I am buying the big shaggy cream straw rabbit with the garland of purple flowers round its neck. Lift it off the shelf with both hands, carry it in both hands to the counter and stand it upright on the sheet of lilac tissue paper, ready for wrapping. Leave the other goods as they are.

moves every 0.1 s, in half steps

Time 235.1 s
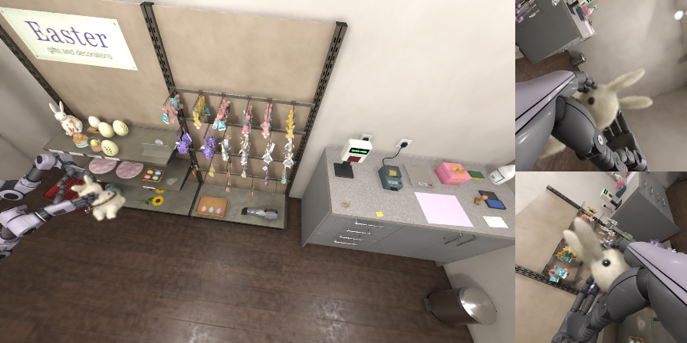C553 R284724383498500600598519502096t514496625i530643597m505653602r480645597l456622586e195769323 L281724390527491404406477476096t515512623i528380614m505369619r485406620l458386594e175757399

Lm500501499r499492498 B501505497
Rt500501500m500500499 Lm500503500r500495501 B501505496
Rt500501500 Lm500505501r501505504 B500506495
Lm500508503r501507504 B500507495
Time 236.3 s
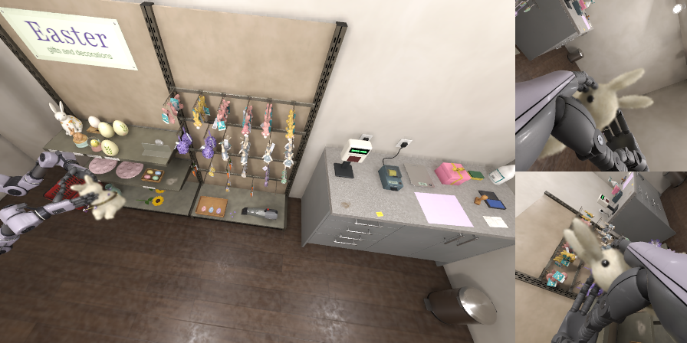C553 R284724384503501600598519497096t514497625i530643597m505653603r480645597l456622586e192769329 L281724392522491403405477480096t515512623i528380614m505368619r485406620l458386594e176758406

Lm500497495r499494498 B501510492
Rt500501500 Lm500500498r500497501 B501510492
Lm500505502r501506504 B502511492
Rt500501500r500499501 Lm500506504r501507505 B502511493
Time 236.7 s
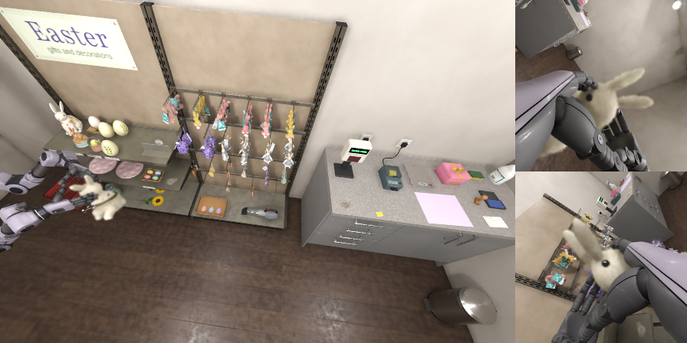C553 R284724385505501600598519495096t514497625i530643597m505653603r480645597l456622586e191769331 L281724392520491402404477483096t515512623i528380614m505367616r485404620l458386594e176757409

Rt500499500 Lr501508504 B501511492
Lm500505505r501506503 B501510492
Lm500506506r500502501 B501511492
Rt500501500 Lm500507506r500495499 B501511492
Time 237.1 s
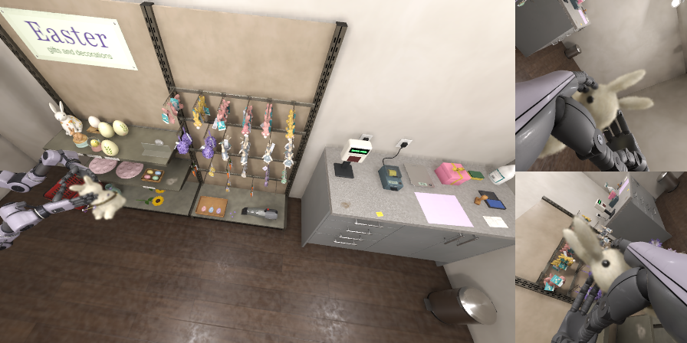C553 R283724385508501600598519492096t514496625i530643597m505653603r480645597l456622586e189769334 L281724393518491402404477485096t515512623i528380614m505370620r486413624l458386594e177757412

Lm500510506r499494498 B501511491
Lm500510504r499493497 B502511492
Rt500499500 Lm500506501r499492496 B502511492
Lm500500498r499491496 B501511492
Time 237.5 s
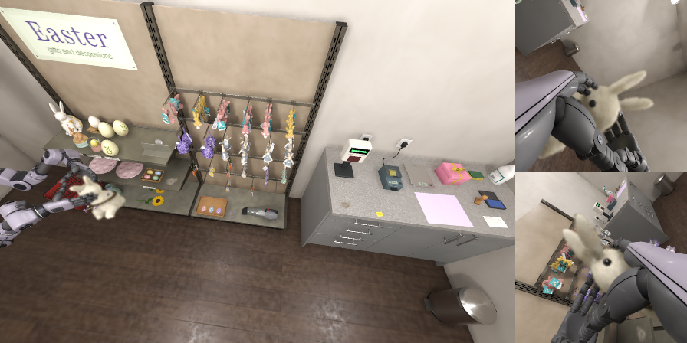C553 R284724386511501599598519489096t514497625i530643597m505654602r480645597l456622586e188769337 L282724394516491402404477487096t515512623i528380614m505376623r485407621l458386594e177758415

Lm500496495r499491496 B501510492
Rt500501500 Lm500495495r499494499 B501510492
Lm500495496r500500503 B501510492
Lm500498500r501507505 B501510493
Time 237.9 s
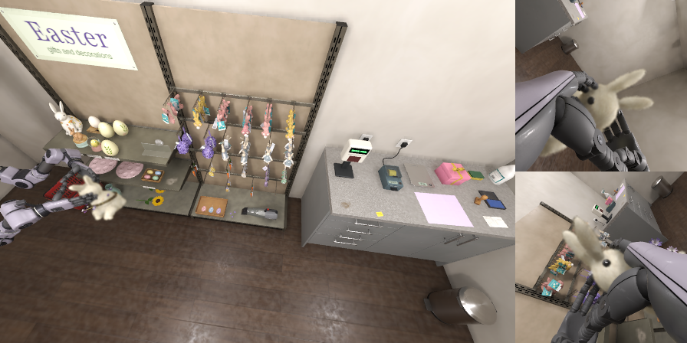C553 R284724386513501599597519487096t514497625i530643597m505654602r480645597l456622585e187769339 L282724394513491401403477490096t515512623i528380614m505369616r485403620l458386594e178758418

Rt500499500 Lm500501502r501507504 B501510493
Lm500503503r501508504 B501509493
B501509493
Rt500501500 Lr500498501 B501508494
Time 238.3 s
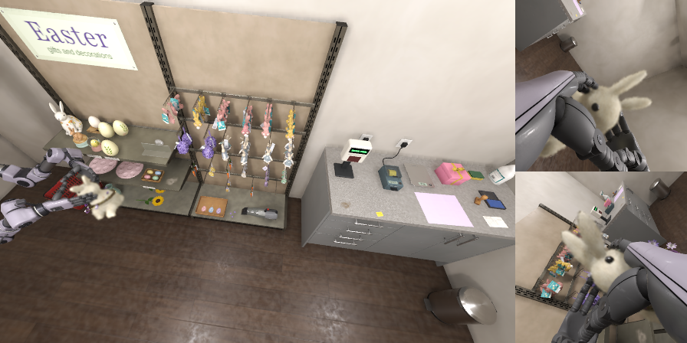C553 R283724387515501599597519485096t514496625i530643597m505654602r480644598l456622585e186769342 L282724394510491401403477492096t515512623i528380614m505371619r486415625l458386594e179757421

Lm500501501r499489497 B501508494
Lr499491497 B501507494
Rt500499500 Lr499492496 B501507495
Lr499491496 B501507495
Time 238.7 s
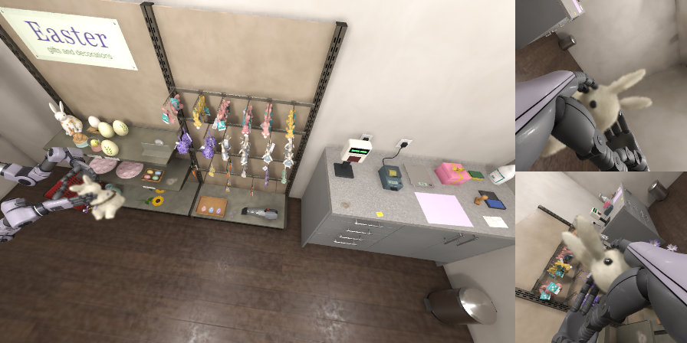C553 R283724387516501599597519484096t514497625i530643597m505653602r480644598l456622585e185769344 L282724395509491401403477494096t515512623i528380614m505370619r485408621l458386594e179757423

Rt500499500 Lm500502501r499489496 B501506495
Rt500501500 Lm500504502r499489498 B501505496
Lm500506503r500495501 B500505497
Lm500507504r501505504 B500505497
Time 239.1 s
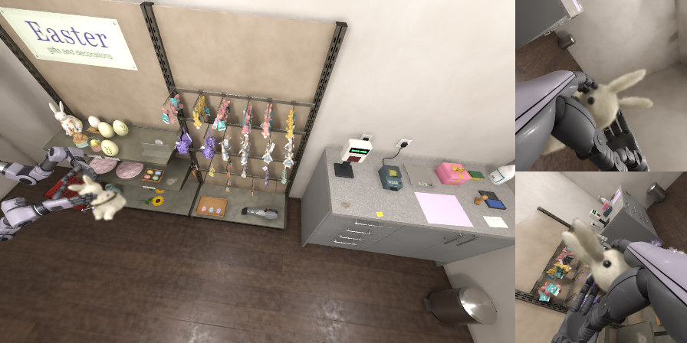C553 R283724387518501598597519482096t514497625i530643597m505653603r480645597l456622585e184769345 L282724395508491401403477495096t515512623i528380614m505371620r485402619l458386594e180757425

Rt500499500 Lm500508504r501507505 B500504497
Lr501508504 B501503497
Rt500499500 Lm500502501r501508503 B501502498
Rt500501500 Lm500497499r500504501 B500502499
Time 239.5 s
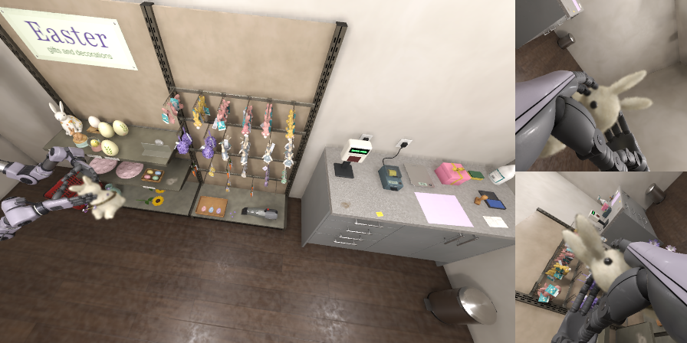C553 R284724387519501598596519481096t514496625i530643597m505654602r480645598l456622585e184769346 L282724395507491401403477495096t515512623i528380614m505376622r486413624l458386594e180757425

Lm500493497r500499499
Lm500491495r499492496
Rt500499500 Lm500493495 B501504496
Lm500498498r499493496 B502515488
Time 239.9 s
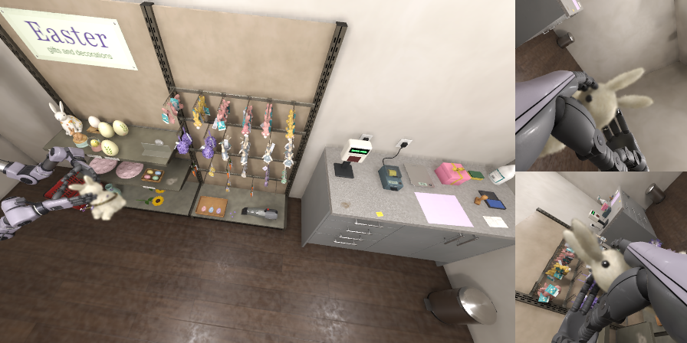C553 R284724387519501598596519481096t514497625i530643597m505653603r480645597l456622585e184769347 L282724394506490401403477497096t515512623i528380614m505365616r485408621l458386594e180757426

Rt500499500 Lm500504502r499490496 B504530478
Rt500501500 Lm500509505r499490498 B506542469
Lm500515508r499493501 B508552461
Lm500517508r500502503 B508557457
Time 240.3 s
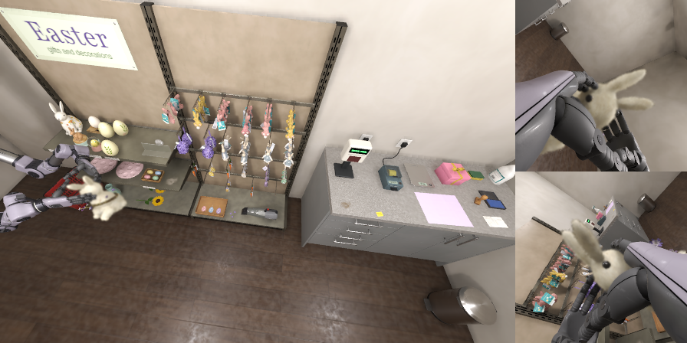C553 R284724389529500596594519471096t514497625i530643597m505653603r480645597l456622586e181769358 L283724397496491401403477506096t515512623i528380614m505370619r485404620l458386594e184757437

Rt500499500 Lm500517508r501507504 B508558456
Lm500515507r501508504 B508556458
Rt500499500 Lm500508504r500505503 B507547465
Rt500501500 Lm500498500r500498500 B506537472
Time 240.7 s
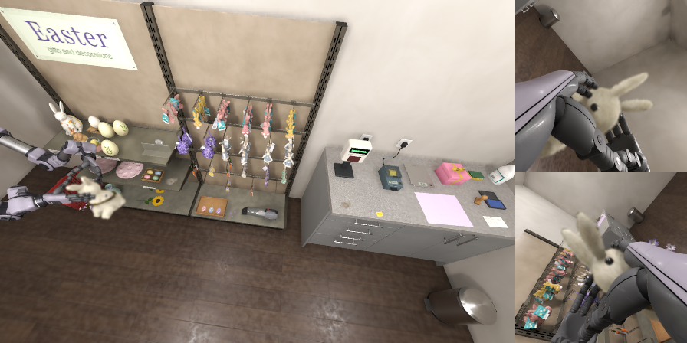C553 R284724392541501591590519460096t514496625i530643597m505654602r480645597l456622586e178769373 L285724400485491402404477517096t515512623i528380614m505381624r486412624l458386594e191758451

Lm500489495r500495498 B504524481
Lm500482491r499493497 B501510492
Rt500500499 Lm500484490r499492496
Rt500499500 Lm500492494r499490496
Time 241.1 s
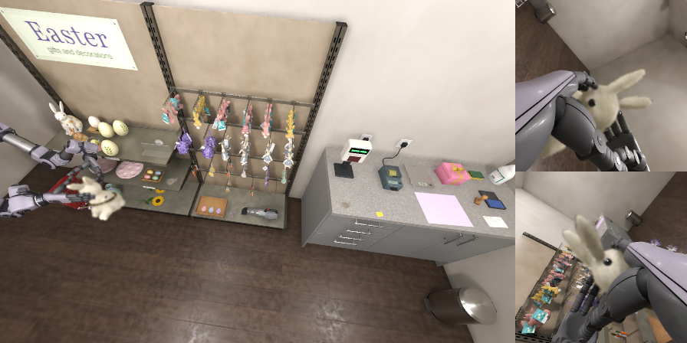C553 R284724392542501591589519458096t514497624i530643597m505654602r480645597l456622586e178769377 L285724400482491402405477520096t515512623i528380614m505363615r485406620l458386594e193757455

Rt500498500 Lm500504502r499489497
Rt500497500 Lm500508505r499492500
Rt500499500 Lm500508505r500502503
Rt500502500 Lr501507505
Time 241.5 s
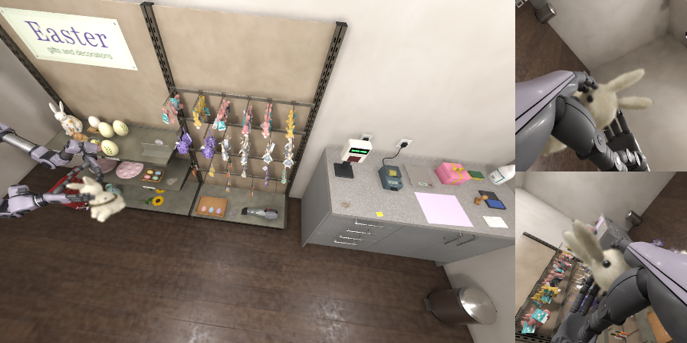C553 R284724392542501591589519458096t514495625i530643597m505654602r480646596l456622586e178769377 L285724400482491402405477519096t515512623i528380614m505370619r485402620l458386594e193757455

Rt500503500 Lr501507504
Rt500502500 Lm500502501r501508504
Rt500499500 Lm500501500r501506502
R500500500500500500500t500497500 L500500500500500500500r500501500
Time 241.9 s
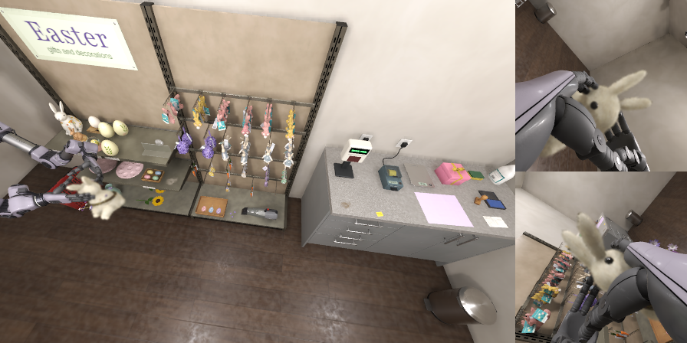C553 R284724392542501591589519458096t514497625i530643597m505654602r480644598l456622586e178769377 L285724400482491402405477520096t515512623i528380614m505372620r486414625l458386594e193757455

Lr499493497
Rt500501500 Lr499492496
Rt500503500 Lr499493496
Lr499491496
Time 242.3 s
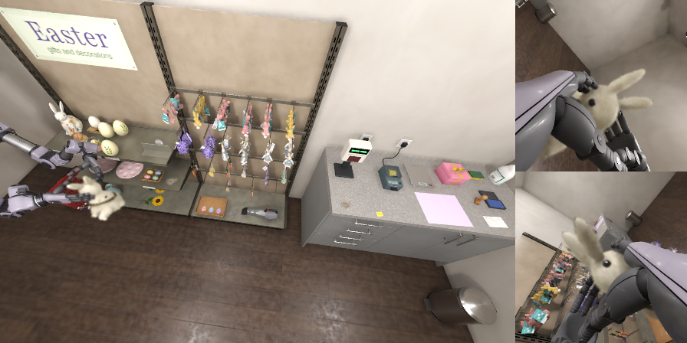C553 R284724392543501590589519458096t514497625i530643597m505652604r480644598l456622586e178769377 L285724400482491402405477519096t515512623i528380614m505371619r485407620l458386594e193758455

Rt500499500 Lm500501501r499490497
Rt500497500 Lm500502502r499492500
Lm500504503r500501503
Rt500501500 Lm500505504r501507505
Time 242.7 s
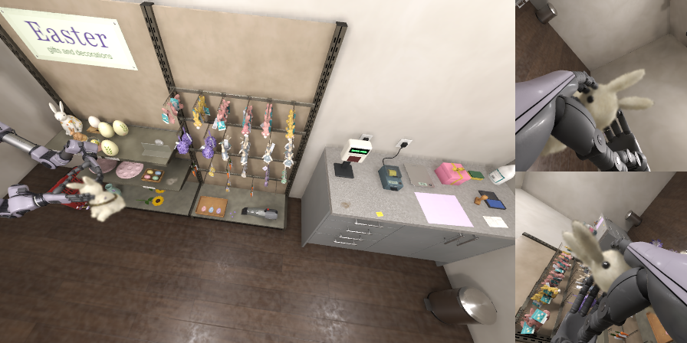C553 R284724392543501590589519458096t514495625i530643597m505653603r480645598l456622586e178769377 L285724400482491402405476519096t515512623i528380614m505372620r485402620l458386594e193758455

Rt500503500 Lm500506503r501507504
Lr501509504
Rt500500499 Lm500501499r501509502
Rt500497500 Lm500496496r501506499
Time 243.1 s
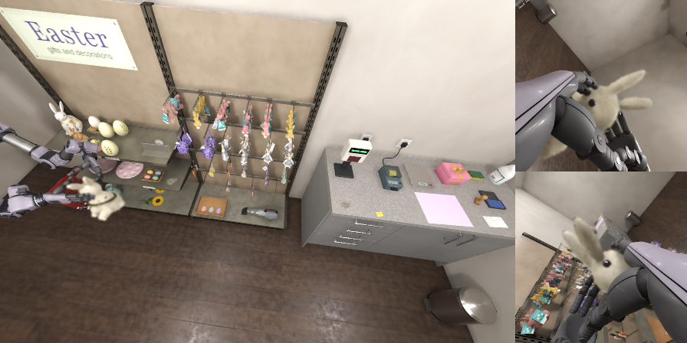C553 R284724392543501590589519458096t514497624i530643597m505653603r480644598l456622586e178769377 L285724400483491402405477519096t515512623i528380614m505375621r486413625l458386594e193758455

Rt500496500 Lm500492494r500498497
Lm500492494r499494497
Rt500503500 Lm500494497r499493499
Rt500505500 Lm500500502r499491499
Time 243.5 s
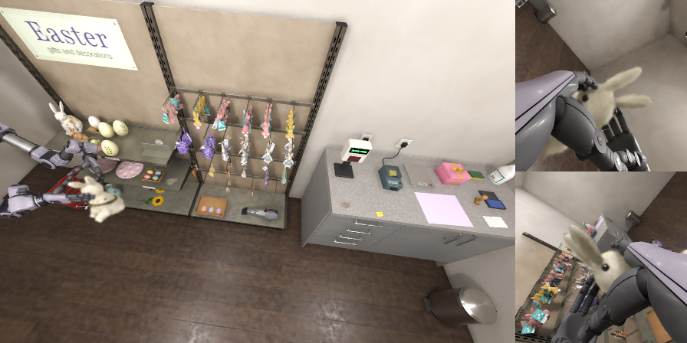C553 R284724392543501590589519458096t514495625i530643597m505652604r480644598l456622586e178769377 L285724400482491402405477519096t515513623i528380614m505366615r485410622l458386594e193758455

Rt500504500 Lm500504504r499489499
Rt500498500 Lm500508505r499489498
Rt499495499 Lm500512507r499490499
Lr499493500
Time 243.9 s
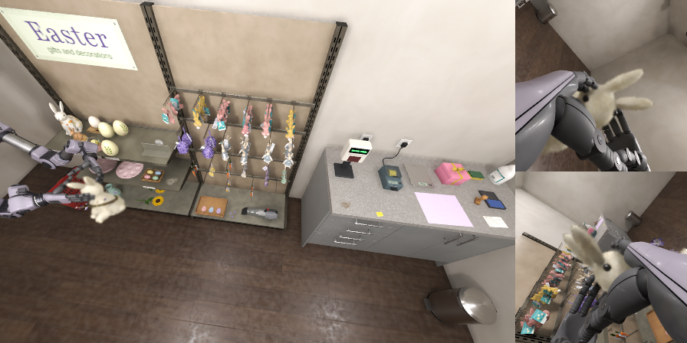C553 R284724392543501590589519458096t514495624i530643597m505653603r480645597l456622586e178769377 L285724400483491402405476519096t515512623i528380614m505370619r485402621l458386594e193758455

Rt500500499 Lr500497501
Rt500501500 Lr500502501
Rt500500501 Lr500505500
Rt500498500 Lr501506500
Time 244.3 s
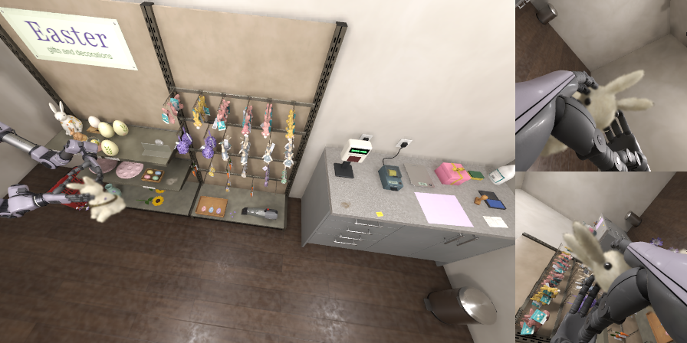C553 R284724392543501590588519458096t514495624i530643597m505653603r480645597l456622586e178769377 L285724400483491402405476519096t515512623i528380614m505373621r485406622l458386594e193758455

Rt500501500 Lr500505499
Rt501504500 Lr500500499
Rt500502500 Lr500497500
R500498502508496499500t500498500 L499500494
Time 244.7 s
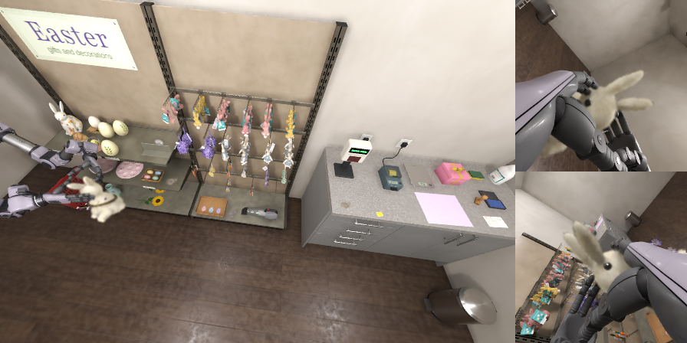C553 R284724392543500590589520458096t514497624i530643597m505653603r480645597l456622586e178769377 L285724400483491402405477519096t515512623i528380614m505374622r485408622l458386594e193758455

R498496500514492500500 L499498492
R498496500516490500500t500498500 L499498490r500498500
R500494502516492498500t500502500 L499498490r500497500
Rt501504500r501498502 L497500490r500496500
